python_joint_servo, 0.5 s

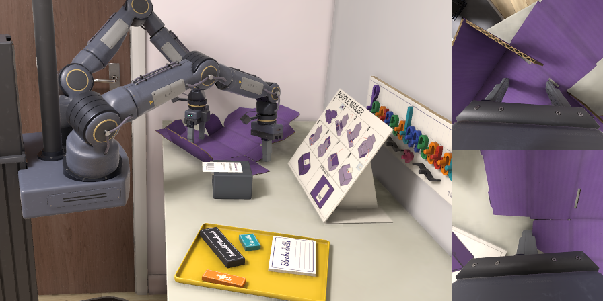R joints -20 80 -11 36 -15 71 7, 653 -32 866, 2 -10 -99, -28 96 -11, 0. L joints 7 45 8 98 -39 44 -16, 487 211 865, 0 0 -100, 70 72 0, 79. Torso joints 550. Base. Camera -141 -1544 1518, 37 86 -35, 93 -38 4
right.servo_j([-0.348, 1.398, -0.189, 0.632, -0.268, 1.245, 0.123])
right.gripper.move(0.000)
left.servo_j([0.130, 0.785, 0.138, 1.713, -0.682, 0.762, -0.276])
left.gripper.move(0.079)
torso.move(0.550)
base.move(0.000, 0.000, 0.000)

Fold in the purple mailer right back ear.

right.servo_j([-0.447, 1.249, -0.188, 0.820, -0.263, 1.239, 0.194])
left.servo_j([0.131, 0.806, 0.130, 1.712, -0.691, 0.738, -0.269])
left.gripper.move(0.080)
torso.move(0.549)
base.move(0.000, 0.000, -0.001)
